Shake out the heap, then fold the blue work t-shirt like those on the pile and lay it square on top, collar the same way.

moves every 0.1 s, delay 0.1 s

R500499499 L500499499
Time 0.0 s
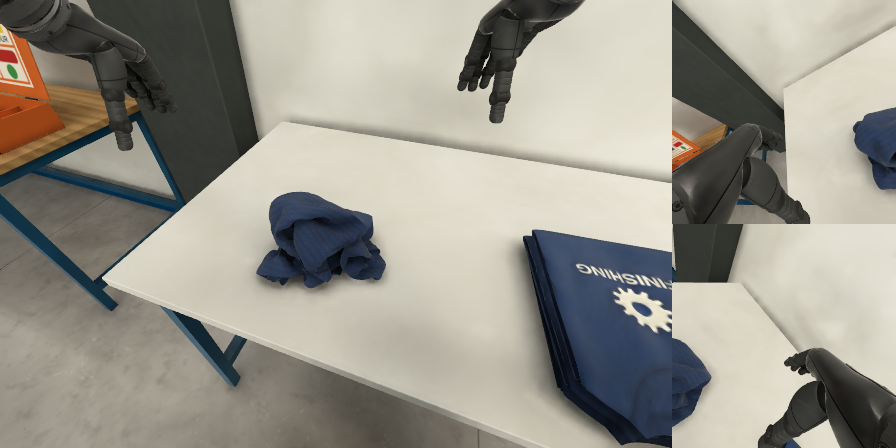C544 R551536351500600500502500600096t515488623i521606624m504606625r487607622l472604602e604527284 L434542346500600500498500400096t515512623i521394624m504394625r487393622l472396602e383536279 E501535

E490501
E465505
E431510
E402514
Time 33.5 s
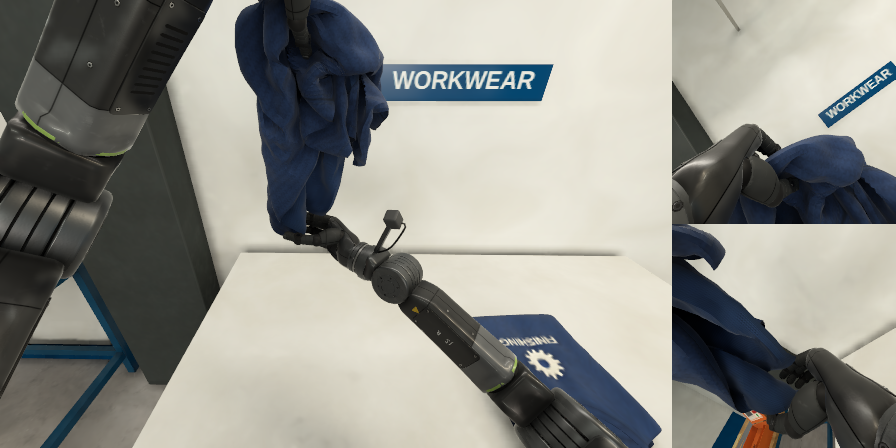C529 R479568371401488502502500600049t515515624i521578625m504578625r488578622l472577609e577607295 L490489365509570571492572431010t517474625i522449626m507450627r487451622l473451610e430530308 E500529

Rt500504500i500495500m500495500r500495500l500495500
Rt500504500i500495500m500495500r500495500l500495500
Rt500504500i500495500m500495500r500495500l500495500
Rt500504500i500494500m500495500r500495500l500495500
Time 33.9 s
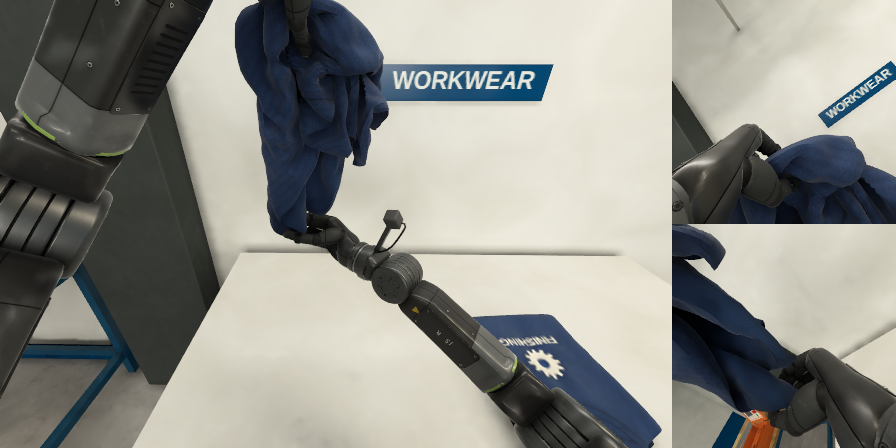C529 R479568371401488502502500600036t515520624i521571626m504571625r488571622l472569609e577607295 L490489365509570571492572431010t517474625i522449626m507450627r487451622l473451610e430530308 E500529

Rt500505500i500494500m500495500r500495500l500495500
Rt500505500i500494500m500495500r500495500l500495500
Rt500505500i500494500m500495500r500495500l500495500
Rt500505500i500494500m500495500r500495500l500495500
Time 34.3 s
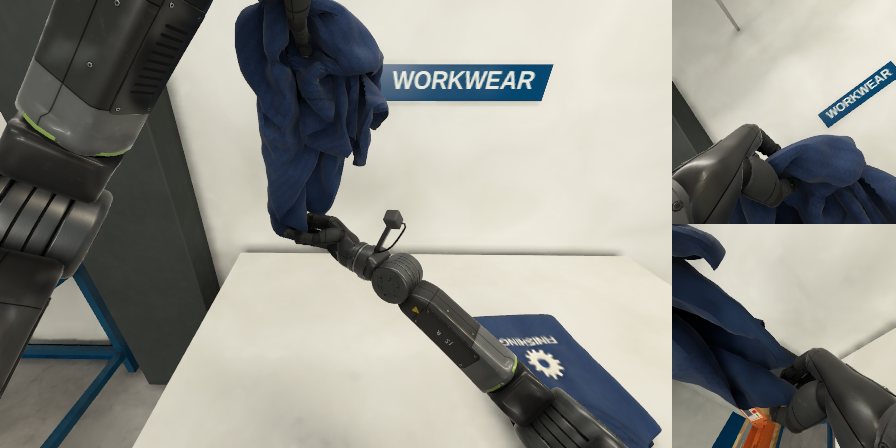C529 R479568371401488502502500600024t515525624i521564626m504564625r488564622l472563609e577607295 L490489365509570571492572431010t517474625i522449626m507450627r487451622l473451610e430530308 E500529

Rt500505500i500494500m500495500r500495500l500494500
Rt500505500i500494500m500495500r500495500l500494500
Rt500505500i500494500m500495500r500495500l501494500
Rt499505500i500493500m500495500r500495500l501494500
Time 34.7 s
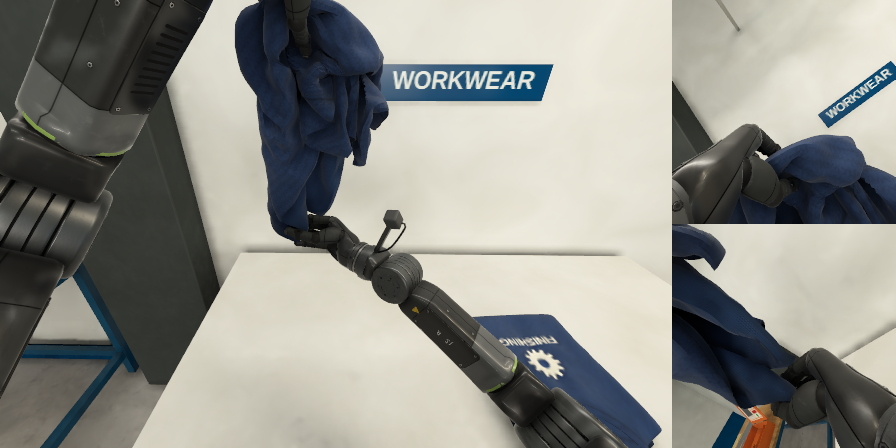C529 R479568371401488502502500600011t516531624i521556626m504558625r488558622l472556609e577607295 L490489365509570571492572431010t517474625i522449626m507450627r487451622l473451610e430530308 E500529

Rt499505500i500493499m500495500r500495500l500495500
Rt500505500i500494498m500495500r500495500
Rt500506500m500494500r500495500
Rt500508499m500494499r500495500
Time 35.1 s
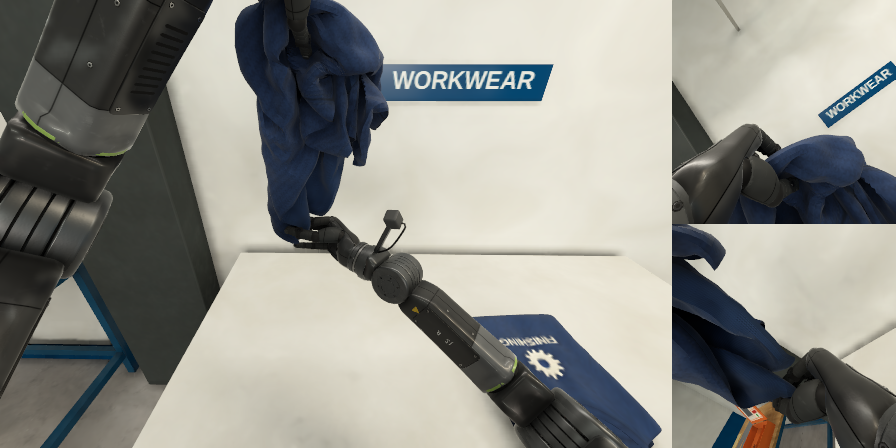C529 R479568371401488502502500600001t515535625i521550626m504552626r488552622l472549610e577607295 L490489365509570571492572431010t517474625i522449626m507450627r487451622l473451610e430530308 E500529

Rt501514495i499492497m500496497
Rt503526490i498485494m500492495
Rt504534484i498480491m501490494
Ri499480491
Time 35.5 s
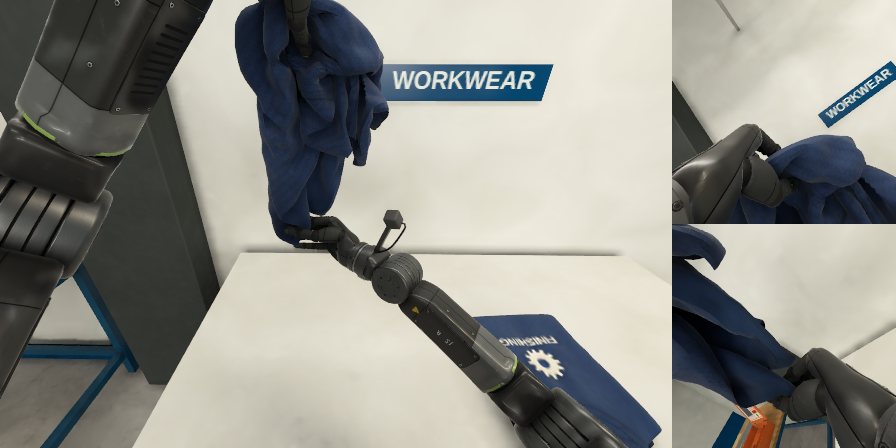C529 R479568371401488502502500600000t514537625i520551626m504551626r488547622l472549609e577607295 L490489365509570571492572431010t517474625i522449626m507450627r487451622l473451610e430530308 E500529

hold
hold
hold
hold
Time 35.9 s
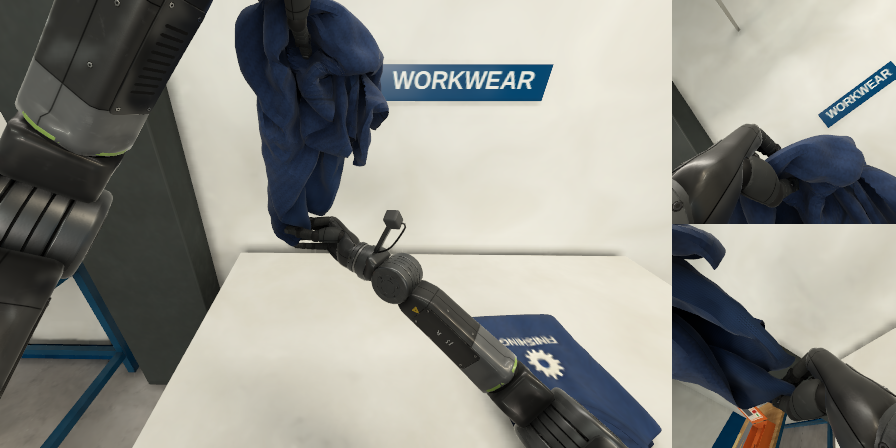C529 R479568371401488501501500600000t515537625i521550626m505551626r488547622l472549609e577607295 L490489365509570571492572431010t517474625i522449626m507450627r487451622l473451610e430530308 E500529

hold
hold
hold
hold
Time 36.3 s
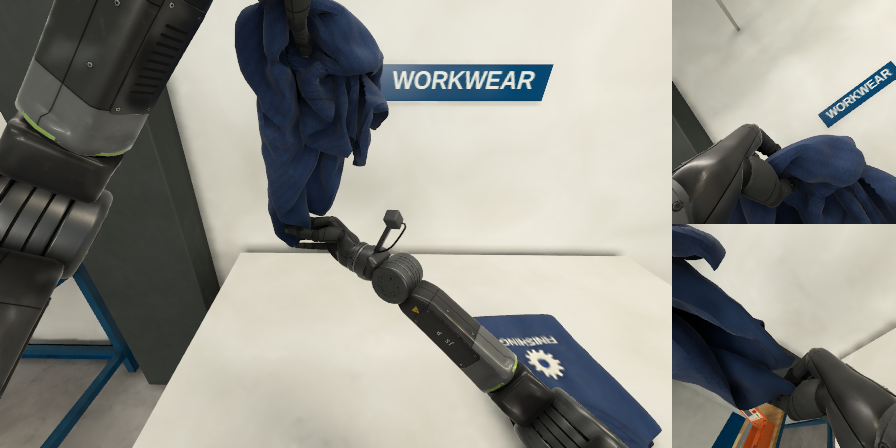C529 R479568371401488501502500600000t516537625i521550626m505551626r488547622l472549609e577607295 L490489365509570571492572431010t517474625i522449626m507450627r487451622l473451610e430530308 E500529

hold
hold
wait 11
R502496498501500499500 L496500499500500500500
R504493498503500497500 L491503499499500500500
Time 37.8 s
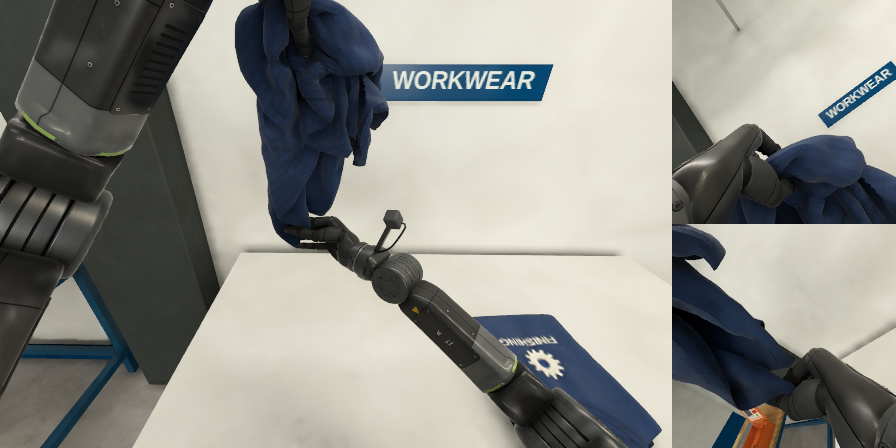C529 R479568371401488502502500600000t516537625i521550626m505550626r488547622l472549609e577607295 L490489365509570571492572431010t517474625i522449626m507450627r487451622l473451610e430530308 E500529

R508488498505500493500 L483506499498500500500
R511484499508500490500 L476509500498500500500
R516479499510500487500 L468512501497500500500
R517476498511500485500 L464514501496500500500
